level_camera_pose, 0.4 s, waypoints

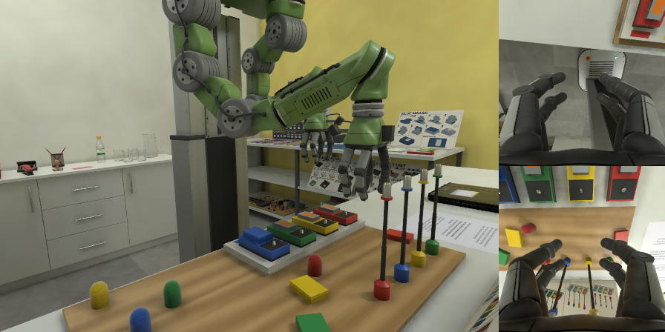R 240 157 598, 0 100 0, 76 1 65, 57, tips 18 -37 146, 18 36 146, -18 37 146, -18 -37 146. L 226 141 968, 0 100 0, -72 0 -70, 49, tips 18 33 147, 18 -32 147, -18 -32 147, -18 32 147. Base. Camera 1057, -1 17 99, 100 3 0
R560539399500600500576501565057t500500500i500500500m500500500r500500500 L556535492500600500428500430049t500500500i500500500m500500500r500500500 B500500500

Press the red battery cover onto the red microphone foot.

R583555412500600500569500572057m500501500 L557535492500600500428500430050t500500501
